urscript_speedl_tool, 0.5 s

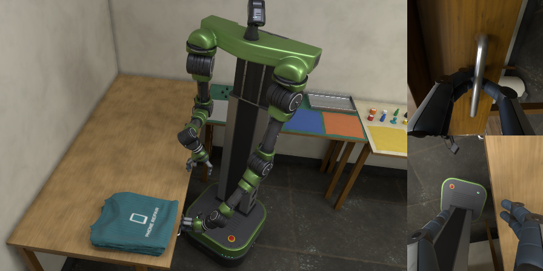R 36 1271 1190, 0 100 0, -96 0 28, 92, tips 0 -55 146, 12 54 147, -12 54 147. L -72 1458 977, -99 11 11, 11 99 -1, 0, tips 0 1 142, 12 0 143, -12 0 144. Base. Camera 2113, 3 65 76, 100 -5 0

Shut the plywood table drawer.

speedl(in_tool([0.001, 0.002, 0.001, 0.00, 0.00, 0.00]), a=5) # right
rq_move(69) # right
set_thumb([0.000, 0.000, 0.000]) # right
set_index([0.000, 0.000, 0.000]) # right
set_middle([0.000, 0.000, 0.000]) # right
speedl(in_tool([0.001, 0.005, -0.026, 0.00, 0.00, 0.00]), a=5) # left
rq_move(208) # left
set_thumb([0.000, 0.077, 0.027]) # left
set_index([0.000, -0.068, 0.018]) # left
set_middle([0.000, -0.068, 0.018]) # left
set_base([0.001, -0.001, -0.003])
